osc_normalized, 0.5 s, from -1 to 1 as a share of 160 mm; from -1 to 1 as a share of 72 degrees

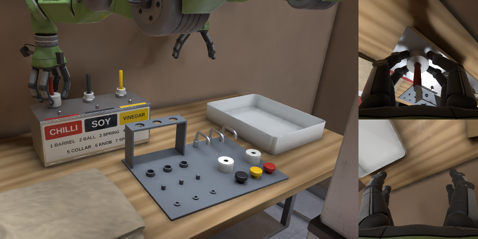R 719 -232 257, 0 0 -100, 39 92 0, 126, tips 18 -74 147, 18 74 147, -18 74 147, -18 -74 147. L 677 317 177, 0 0 -100, 56 -83 0, 34, tips 19 24 146, 18 -25 146, -18 -26 147, -18 25 146. Base. Camera -247 537 501, 74 -55 -39, -57 -82 6

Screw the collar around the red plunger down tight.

[0.000, 0.000, 0.000, 0.000, 0.000, 0.000, -1.00, 0.000, 0.000, 0.000, 0.000, 0.000, 0.000, 0.000, 0.000, 0.000, 0.000, 0.000, 0.000, -0.003, 0.000, -0.004, -0.001, 0.000, 0.102, 0.80, 0.000, -0.040, -0.017, 0.000, 0.064, -0.021, 0.000, 0.065, -0.020, 0.000, -0.065, -0.017, 0.000, 0.000, 0.000]
